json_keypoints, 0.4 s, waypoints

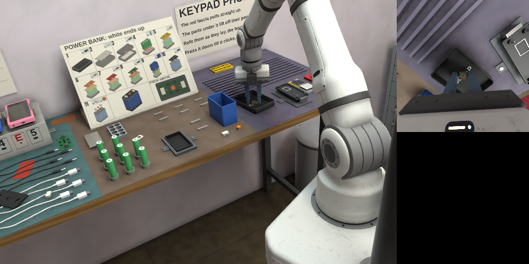R 525 -271 17, 0 -1 -100, -81 -58 0, 26. Base. Camera -193 666 648, 62 -57 -53, -73 -68 -12
{"arm": {"points": [524.5, -270.1, 136.6, 543.5, -257.8, 16.5, 505.9, -284.6, 16.7]}, "base": [0.0, 0.0, 0.000]}

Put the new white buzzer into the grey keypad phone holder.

{"arm": {"points": [524.3, -269.9, 156.0, 543.3, -257.6, 35.9, 505.7, -284.4, 36.1]}}
